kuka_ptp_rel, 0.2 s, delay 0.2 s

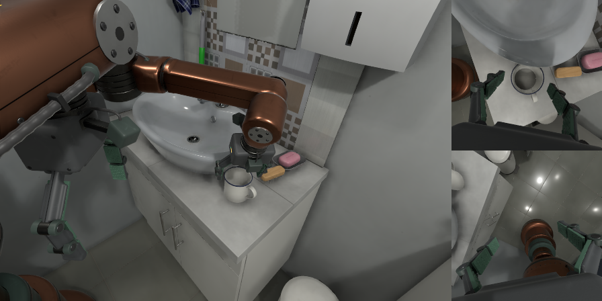R joints 101 35 -63 85 -81 103 -107, 509 31 252, 0 0 -100, 0 -100 0, 138. L joints 95 34 -84 31 -101 99 -65, 750 297 105, -9 42 -91, 98 18 -1, 108. Torso joints 337. Camera 694 -197 553, 2 80 -60, 100 2 5

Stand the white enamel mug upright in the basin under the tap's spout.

L: PTP_REL {A1 -0.84, A2 0.23, A3 -0.12, A4 0.32, A5 -0.07, A6 -0.84, A7 0.19}
